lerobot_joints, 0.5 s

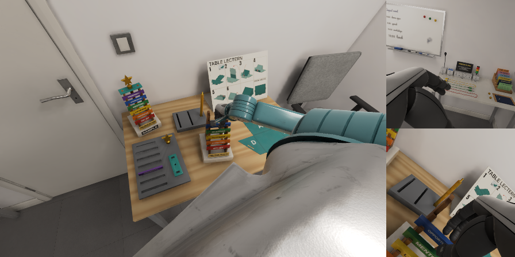R joints -27 55 11 134 18 -78 65, 336 -424 985, 3 -2 -100, 83 -55 4, 18, tips 15 30 125, 21 63 125, 4 64 125. L joints 26 119 -5 138 -118 89 -22, 381 484 1344, 75 14 -64, 15 -99 -4, 96, tips 15 12 123, 21 -106 124, 4 -106 125. Torso joints 428. Base. Head -42 51. Camera 90 -51 1479, 47 -42 -77, -67 -75 0
{"right_j1.pos": -26.5, "right_j2.pos": 54.8, "right_j3.pos": 10.9, "right_j4.pos": 133.6, "right_j5.pos": 17.6, "right_j6.pos": -77.6, "right_j7.pos": 64.7, "right_grip.pos": 19, "right_thumb_x.pos": 15.0, "right_thumb_y.pos": 30.4, "right_thumb_z.pos": 124.5, "right_index_x.pos": 20.8, "right_index_y.pos": 63.0, "right_index_z.pos": 125.2, "right_middle_x.pos": 3.7, "right_middle_y.pos": 63.6, "right_middle_z.pos": 125.4, "left_j1.pos": 26.2, "left_j2.pos": 118.6, "left_j3.pos": -5.3, "left_j4.pos": 137.6, "left_j5.pos": -118.2, "left_j6.pos": 89.4, "left_j7.pos": -21.9, "left_grip.pos": 100, "left_thumb_x.pos": 15.1, "left_thumb_y.pos": 12.0, "left_thumb_z.pos": 123.1, "left_index_x.pos": 21.2, "left_index_y.pos": -105.6, "left_index_z.pos": 124.3, "left_middle_x.pos": 4.1, "left_middle_y.pos": -106.2, "left_middle_z.pos": 125.3, "t1.pos": 427.7, "forward.pos": 0.0, "left.pos": 0.0, "turn_left.pos": 0.0, "pan.pos": -41.8, "tilt.pos": 50.8}

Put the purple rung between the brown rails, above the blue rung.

{"right_j1.pos": -26.4, "right_j2.pos": 56.8, "right_j3.pos": 13.2, "right_j4.pos": 136.7, "right_j5.pos": 20.8, "right_j6.pos": -81.3, "right_j7.pos": 65.8, "right_grip.pos": 20, "right_thumb_x.pos": 15.1, "right_thumb_y.pos": 29.4, "right_thumb_z.pos": 124.5, "right_index_x.pos": 20.8, "right_index_y.pos": 63.7, "right_index_z.pos": 125.2, "right_middle_x.pos": 3.7, "right_middle_y.pos": 64.4, "right_middle_z.pos": 125.5, "left_j1.pos": 26.2, "left_j2.pos": 118.5, "left_j3.pos": -5.4, "left_j4.pos": 137.6, "left_j5.pos": -118.3, "left_j6.pos": 89.4, "left_j7.pos": -21.9, "left_grip.pos": 100, "left_thumb_x.pos": 15.1, "left_thumb_y.pos": 11.9, "left_thumb_z.pos": 123.1, "left_index_x.pos": 21.2, "left_index_y.pos": -105.6, "left_index_z.pos": 124.3, "left_middle_x.pos": 4.1, "left_middle_y.pos": -106.1, "left_middle_z.pos": 125.3, "t1.pos": 428.0, "forward.pos": 0.0, "left.pos": 0.0, "turn_left.pos": 0.0, "pan.pos": -41.8, "tilt.pos": 50.8}
